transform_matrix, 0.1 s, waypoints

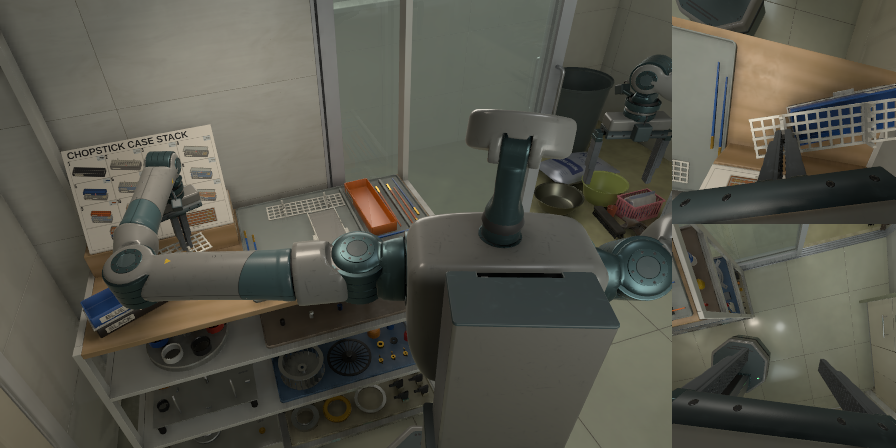R 469 -377 278, 0 0 -100, 0 -100 0, 128. L 387 744 132, 4 6 -100, -66 75 2, 5. Base. Camera -570 186 951, 78 11 -61, 8 -99 -7
right matrix: 1.000 0.000 -0.002 0.469 0.000 -1.000 0.001 -0.377 -0.002 -0.001 -1.000 0.278; gripper: 0.128
left matrix: -0.752 -0.658 0.037 0.387 -0.656 0.753 0.059 0.744 -0.067 0.020 -0.998 0.132; gripper: 0.005
base: 0.000 0.000 0.000

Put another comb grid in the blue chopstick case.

right matrix: 1.000 0.000 -0.001 0.469 0.000 -1.000 0.001 -0.378 -0.001 -0.001 -1.000 0.278
left matrix: -0.764 -0.644 0.032 0.352 -0.641 0.765 0.066 0.802 -0.067 0.029 -0.997 0.122; gripper: 0.000
base: 0.000 -0.001 -0.001
